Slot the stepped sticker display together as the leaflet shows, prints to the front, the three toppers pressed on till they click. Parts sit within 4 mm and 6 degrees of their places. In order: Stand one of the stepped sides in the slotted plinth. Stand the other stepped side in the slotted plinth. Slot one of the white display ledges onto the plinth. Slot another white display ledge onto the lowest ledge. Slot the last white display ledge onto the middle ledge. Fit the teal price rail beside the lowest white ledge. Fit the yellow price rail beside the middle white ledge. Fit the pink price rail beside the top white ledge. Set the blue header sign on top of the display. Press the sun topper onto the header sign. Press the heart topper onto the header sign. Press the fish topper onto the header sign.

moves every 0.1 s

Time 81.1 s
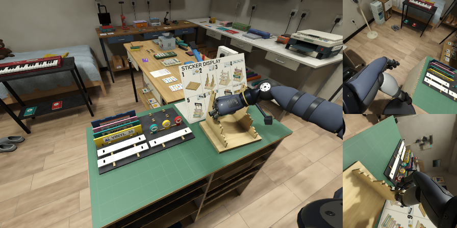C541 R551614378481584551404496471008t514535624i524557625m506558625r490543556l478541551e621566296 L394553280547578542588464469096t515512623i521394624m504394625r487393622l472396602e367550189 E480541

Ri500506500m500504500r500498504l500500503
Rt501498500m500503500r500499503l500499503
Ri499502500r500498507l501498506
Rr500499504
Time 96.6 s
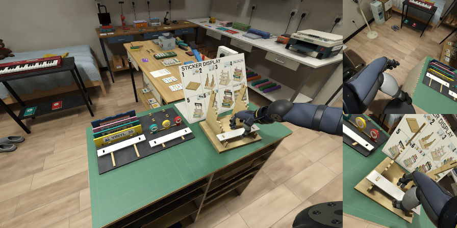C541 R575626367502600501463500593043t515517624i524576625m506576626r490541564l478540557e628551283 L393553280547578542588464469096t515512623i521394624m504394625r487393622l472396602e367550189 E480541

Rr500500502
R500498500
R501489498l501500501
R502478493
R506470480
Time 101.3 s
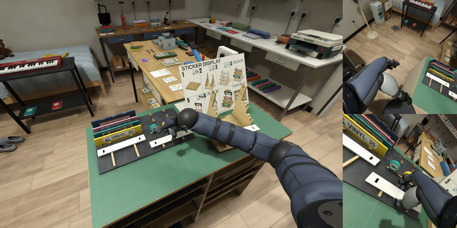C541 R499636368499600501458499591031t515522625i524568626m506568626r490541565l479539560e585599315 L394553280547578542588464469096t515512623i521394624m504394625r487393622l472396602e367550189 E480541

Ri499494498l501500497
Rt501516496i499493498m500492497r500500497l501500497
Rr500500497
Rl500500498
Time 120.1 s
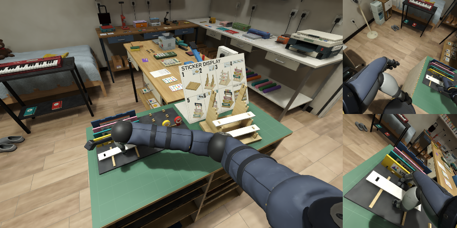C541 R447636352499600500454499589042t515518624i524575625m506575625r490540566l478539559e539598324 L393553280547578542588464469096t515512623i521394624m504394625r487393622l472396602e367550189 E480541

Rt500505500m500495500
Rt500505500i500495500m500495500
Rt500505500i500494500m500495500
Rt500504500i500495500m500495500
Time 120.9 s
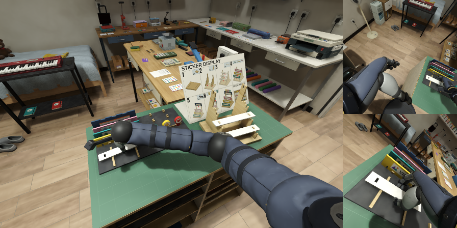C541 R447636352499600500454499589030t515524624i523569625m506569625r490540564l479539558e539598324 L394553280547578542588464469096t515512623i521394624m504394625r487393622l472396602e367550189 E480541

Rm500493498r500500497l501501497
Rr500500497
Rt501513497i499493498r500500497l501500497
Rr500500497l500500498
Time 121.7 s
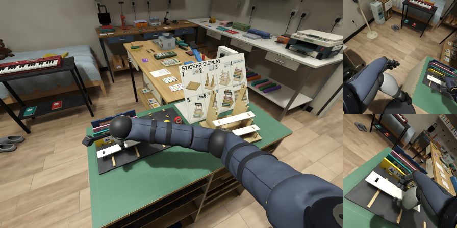C541 R448629352500600500454500589029t515524624i523568625m506569625r491541558l479540553e539595325 L394553280547577542588464469096t515512623i521394624m504394625r487393622l472396602e367550189 E480541

R534470494500501500500
R545472493500502500500r499501499l500501499
R550476491499502500500
R551478492499502499500e543491502
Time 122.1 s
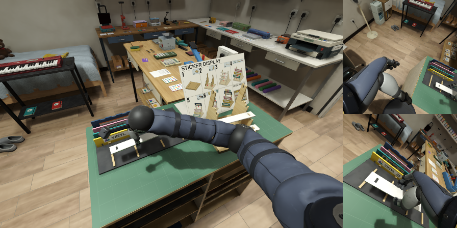C541 R467617348500600500456499590029t515524624i524568625m506569625r490541557l478541552e554593327 L393553280547577542588464468096t515512623i521394624m504394625r487393622l472396602e367550189 E480541

R550479493499502499500r500501499l500501499e544489500
R551480496500503500500e545489497
R553483499
R553485503499502499500
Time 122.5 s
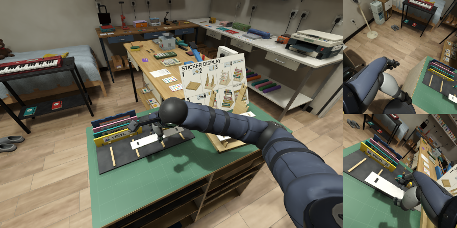C541 R489609347500600501459499591029t515524624i524568625m506569625r490542556l478542551e574588326 L393553280547577542588464468096t515512623i521394624m504394625r487393622l472396602e367550189 E480541

R553486507499502499500
R553489510500502499500
R553492513500502500500
R552494516499502500500
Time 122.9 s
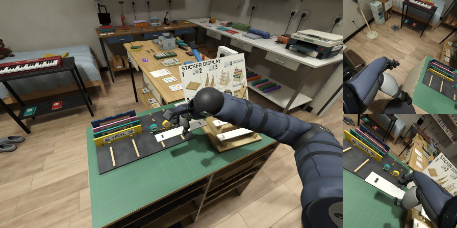C541 R512605352500600500462500593029t515524624i524568625m506569625r490542556l478542551e596582318 L394553280547577542588464468096t515512623i521394624m504394625r487393622l472396602e367550189 E480541

R552494517499502500500
R552495517500502500500
R551495517e538470468
R551494517500502499500
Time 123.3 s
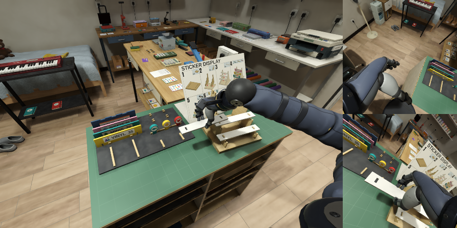C541 R535603359500600500464500593029t515524624i524568625m506569625r490542556l478542551e614572304 L393553280547577542588464468096t515512623i521394624m504394625r487393622l472396602e367550189 E480541

R552494518
R552495518500502500500
R552495518500502500500t502514497r500501500
R550495519500502500500
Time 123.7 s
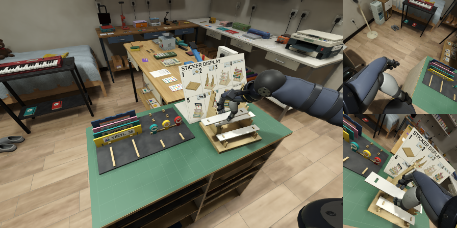C541 R557601367501600500467501594029t515524624i524568625m506569625r490543556l478542551e624559291 L393553280547577542588464468096t515512623i521394624m504394625r487393622l472396602e367550188 E480541

R547496523500502500500
R535499531
R521503537501501500500
R507505534
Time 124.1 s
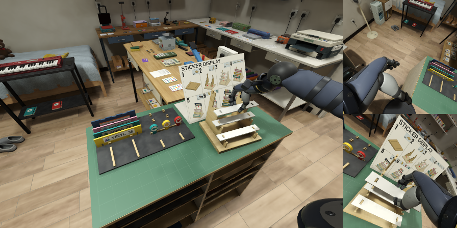C541 R570601380500600500469500595029t516524624i524568625m506569625r490543556l478542551e624559290 L393553280547578542588464469096t515512623i521394624m504394625r487393622l472396602e367550189 E480541

R499505525
R496502515
R497501507
R498500503
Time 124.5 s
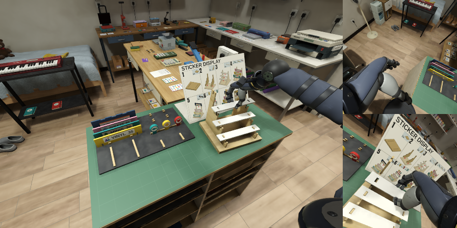C541 R570602386500600500469500595029t516524624i524568625m506569625r490543556l478542551e621564296 L394553280547578542588464469096t515512623i521394624m504394625r487393622l472396602e367550189 E480541

hold
hold
hold
hold
R499501504499501500500
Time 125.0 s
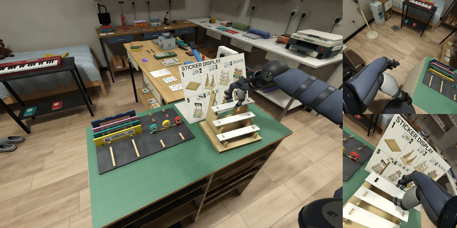C541 R569602386501600500469500595029t516524624i524568625m506569625r490543556l478542551e621565297 L393553280547578542588464469096t515512623i521394624m504394625r487393622l472396602e367550188 E480541

R497502508498501500500
R496503509497500499500
R496503508498500499500
R497503505
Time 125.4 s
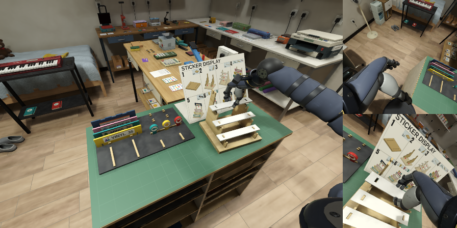C541 R568603389501600497470503595029t516524624i524568625m506569625r490543556l478542551e617568301 L393553280547578542588464469096t515512623i521394624m504394625r487393622l472396602e367550188 E480541

R499503501
R500502499
R501502499
R500503500
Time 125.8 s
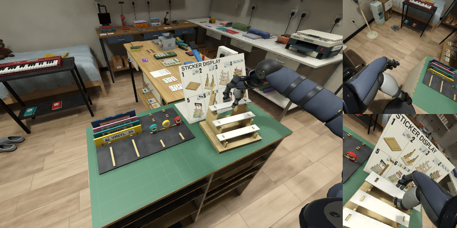C541 R568604390501600497470503595029t516524624i524568625m506569625r490543556l478542551e617568301 L393553280547578542588464469096t515512623i521394624m504394625r487393622l472396602e367550189 E480541

R500503500
R500502500
hold
hold
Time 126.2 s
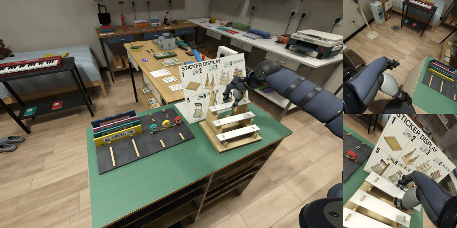C541 R568605390501600497470503595029t516524624i524568625m506569625r490543556l478542551e617569301 L393553280547578542588464469096t515512623i521394624m504394625r487393622l472396602e367550189 E480541

R500502500499500500500
R500504500t501510498i499495499m499495499
Rt500503500i500498500m500498500
Rt500499500i500501500m500501500
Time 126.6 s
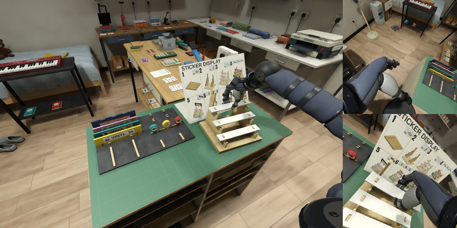C541 R568606390501600496470504595032t516523625i524569626m506570625r490543556l478542551e617569301 L394553280547577542588464469096t515512623i521394624m504394625r487393622l472396602e367550189 E480541

Rt500498500i500502500m500502500
Rt500497500i500504500m500504500
Rt500496500i500504500m500505500
Ri500505500m500505500r500498503l501498502
Rr500497504l501497503
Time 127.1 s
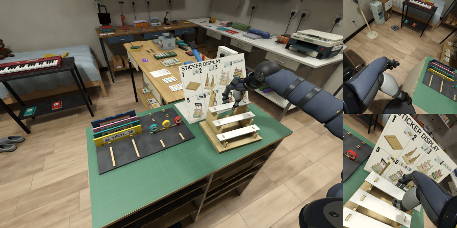C541 R568606390501600496470504595041t515519624i524574626m506575625r490542558l478541552e617569301 L393553280547578542588464469096t515512623i521394624m504394625r487393622l472396602e367550188 E480541

Rr500498506l500499504
Rl500499503
Rr500500503
Rr500500502l500500502
Rr500500502l501500502
Rr500500502
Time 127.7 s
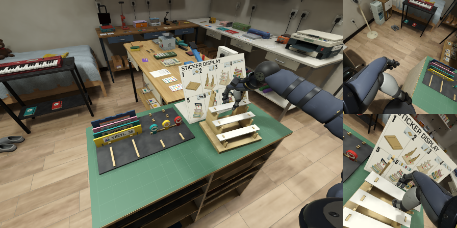C541 R568606390501600496470504595042t515518624i524576626m506576625r490540564l479539557e617569301 L393553280547578542588464469096t515512623i521394624m504394625r487393622l472396602e367550189 E480541

Rr500500502l501500502
R500498500l500500502
R500488500
R499476500
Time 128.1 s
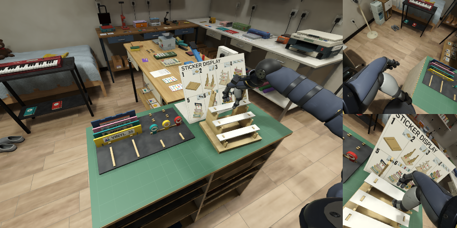C541 R568603390501600496470504595042t515518624i524576626m506576625r490540566l479539559e617569301 L393553280547578542588464469096t515512623i521394624m504394625r487393622l472396602e367550188 E480541

R499463500
R499453500
R497448500
R491451499501500500500e489491515
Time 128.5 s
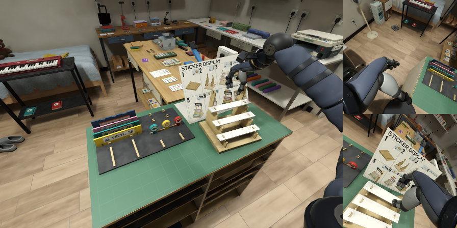C541 R567583390501600497470503595042t515518624i524576626m506576625r490540566l479539559e614566306 L393553280547578542588464469096t515512623i521394624m504394625r487393622l472396602e367550189 E480541

R475466497e487493516
R460483494501499501500t500504500i500495500m500496500e484500517
R452500494502498501500t500512500i500487500m500488500
R451511494502499501500m500488500
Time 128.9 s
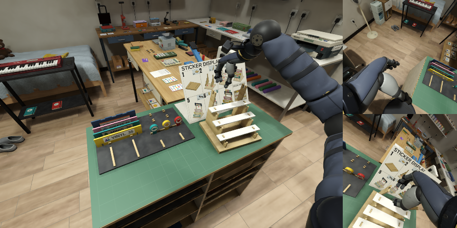C541 R550577388500600499468501595028t516525625i524567626m506569626r490540566l479539559e607566313 L394553280547577542588464469096t515512623i521394624m504394625r487393622l472396602e367550189 E480541

R451517493502499501500t500503499i499498499m500499499
R451517493502499501500t500507498i499496499m500497499r500500499l500500499
R451518493502499501500t499499500i500499500m500499500r500500501l501500500
R451517493502499501500t500505500i500495500m500495500r500500499
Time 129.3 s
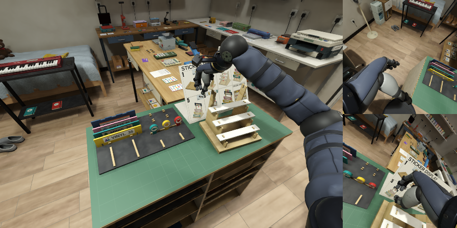C541 R528585385499600502467497594019t515530624i524563625m506565625r490540566l479539559e599571319 L393553280547578542588464469096t515512623i521394624m504394625r487393622l472396602e367550188 E480541

R451517493502498501500t501508498i499495499m500495499r500500497l500501498
R451517493502498501500t501513497i499493498m500493498l500500497
R451517493502499501500t500498500i500501500m500501500r500500501l500500501e471509513
R451517493502499501500t499499500i501500500m500499500r500500501l500500501
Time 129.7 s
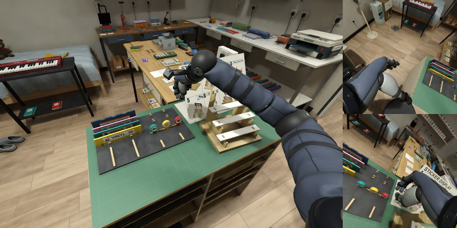C541 R507592383498600505465495594008t516537622i523559624m506561624r490540564l479539558e586576325 L394553280547578542588464469096t515512623i521394624m504394625r487393622l472396602e367550188 E480541

R452516494503499501500t499493503i501504502m500503502r500500502l500500502
R451517493503498501500r500500502l500500501
R451517494
R451517493502499501500t500499500i500501500
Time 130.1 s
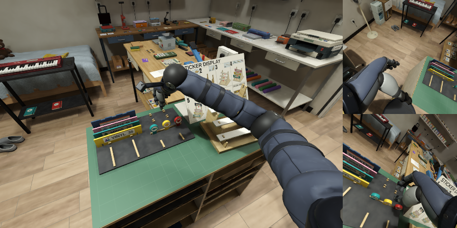C541 R485600380497600508463491593015t515532625i524562626m506562626r490540566l479539559e571581330 L393553280547578542588464469096t515512623i521394624m504394625r487393622l472396602e367550188 E480541

R451517493502499501500
R451517493502498501500e463507503
R452517493503498501500e463504502
R452516493503499502500
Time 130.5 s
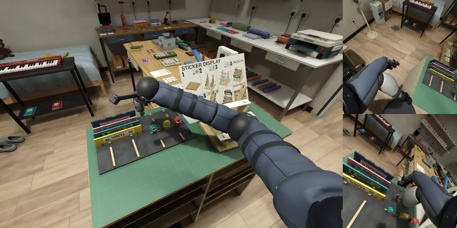C541 R464607377495599512461488591016t515532624i524562626m506562626r490540566l479539559e554584331 L393553280547578542588464469096t515512623i521394624m504394625r487393622l472396602e367550188 E480541

R451516493502499502500
R452517493502499501500
R454516494503499501500
R458516494
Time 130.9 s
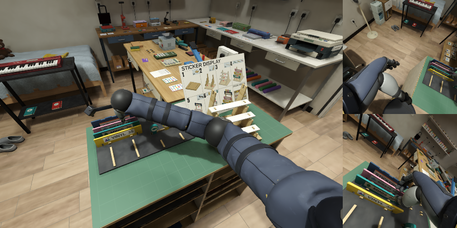C541 R443614375494599514460484590016t515532624i524562626m506562626r490540566l479539559e537586329 L394553280547578542588464469096t515512623i521394624m504394625r487393622l472396602e367550188 E480541

R471515496501499501500
R485514498
R495510499
R500507500
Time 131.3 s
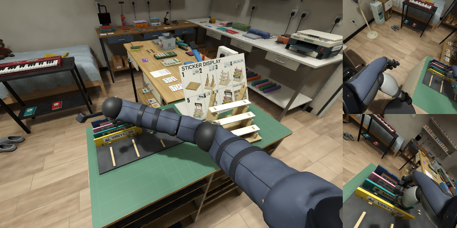C541 R437619374493599515459484590016t515532624i524562626m506562626r490540566l479539559e529588327 L394553280547578542588464469096t515512623i521394624m504394625r487393622l472396602e367550188 E480541

hold
R500501500
hold
hold
hold
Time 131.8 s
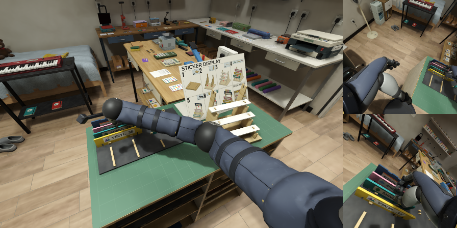C541 R437620374493599515459484590016t515532624i524562626m506562626r490540566l479539559e529589326 L394553280547577542588464469096t515512623i521394624m504394625r487393622l472396602e367550188 E480541

R499507499499500500500
R497514499498499500500e498502499
R497517499
R499515500
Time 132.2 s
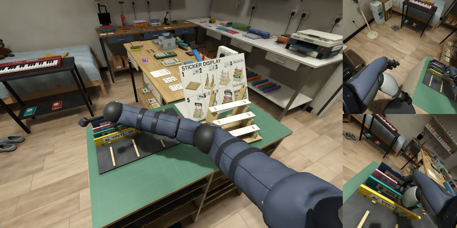C541 R436625374493599513459485590016t515532624i524562626m506562626r490540566l479539559e529589326 L394553280547578542588464469096t515512623i521394624m504394625r487393622l472396602e367550189 E480541

R500509500
hold
hold
Rt500504500i500495500m500495500
Rt500505500i500494500m500494500
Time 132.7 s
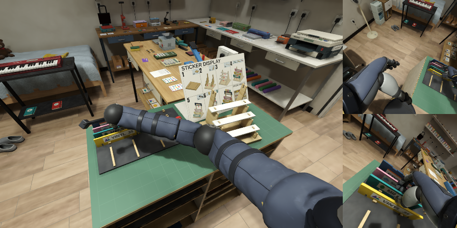C541 R436627374493599513459485590014t515532624i524562626m506561626r490540566l479539559e528591325 L394553280547577542588464469096t515512623i521394624m504394625r487393622l472396602e367550189 E480541

Ri500494500m500494500
Rt500504500i500494500m500494500
Rt500504500i500494500m500494500
Rt500501499i499498499m500499499
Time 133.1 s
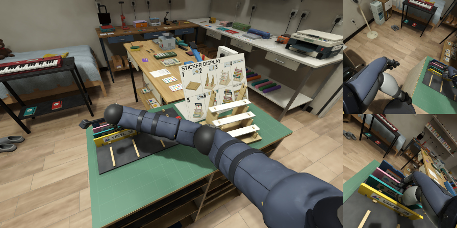C541 R436627374493599513459485590003t515536625i524555626m506554626r490540566l479539559e528591325 L394553280547578542588464469096t515512623i521394624m504394625r487393622l472396602e367550189 E480541

Rt501507497i499497498m500498497r500500499l500500499
Rt501513495i498496497m499496496r500500497l500500497
Rt502515495i499494498m499494497l501500497
Rr500500497
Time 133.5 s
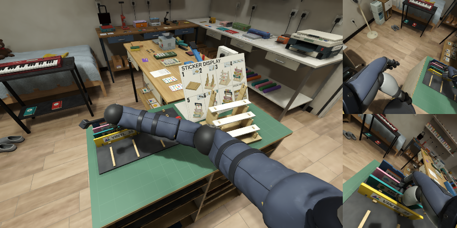C541 R436627374493599513459485590002t515538624i524554625m506555625r490540564l479539557e529591325 L394553280547578542588464469096t515512623i521394624m504394625r487393622l472396602e367550189 E480541

Rt502512496i499493498r500500497l501501498
Rt501512496i498493497m500493497l501500498
Rr500500497l500500498
R500498500r500500497l500500498
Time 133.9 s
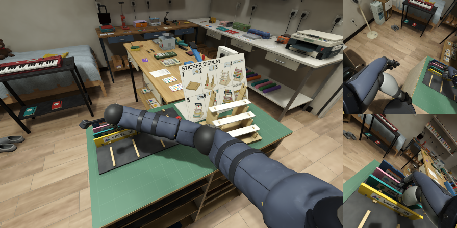C541 R436627374493599513459485590001t515538624i524554625m506554625r491540561l479540554e529591325 L394553280547578542588464469096t515512623i521394624m504394625r487393622l472396602e367550189 E480541

R500488500497500499500
R501476500495500497500r500501497l500501498
R506464498493500496500
R514457493492501495500
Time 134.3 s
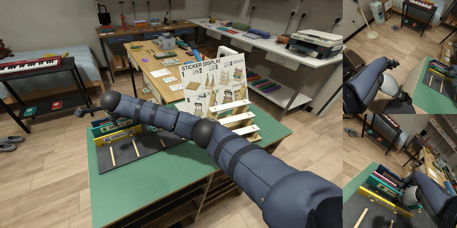C541 R438615373497600505458494591001t515538624i523554625m506554625r491541557l479541552e527586327 L394553280547577542588464469096t515512623i521394624m504394625r487393622l472396602e367550189 E480541

R526462487494501496500m499494497r499501499l500501499e517483511
R537473482497501498500
R545483479
R547487477499501500500r500501499
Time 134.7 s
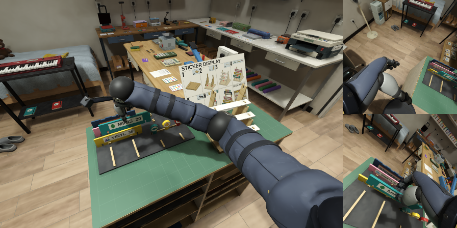C541 R454605365499600501460499591001t515538624i523554625m506554625r490541557l478541551e538582331 L393553280547577542588464468096t515512623i521394624m504394625r487393622l472396602e367550188 E480541

R546489476499501499500
R546488476499501499500
R547490478499501499500
R549491481499502500500
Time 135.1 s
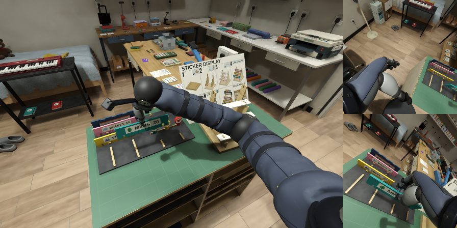C541 R474600355500600501461499592001t515538624i523554625m506554625r490542556l478541551e556585331 L394553280547577542588464468096t515512623i521394624m504394625r487393622l472396602e367550188 E480541

R550493484e544498495
R551494488500501499500
R552497493500501499500
R553499497499502500500
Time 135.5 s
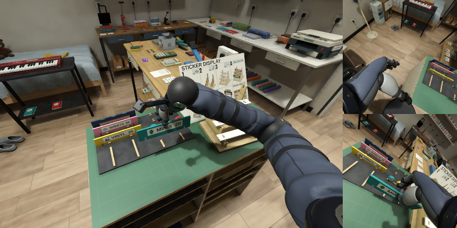C541 R496597350500600501463499593001t515538624i523554625m506554625r490542556l478541551e576584327 L393553280547577542588464468096t515512623i521394624m504394625r487393622l472396602e367550189 E480541

R553501501
R553503504
R553504506500501499500
R552503506
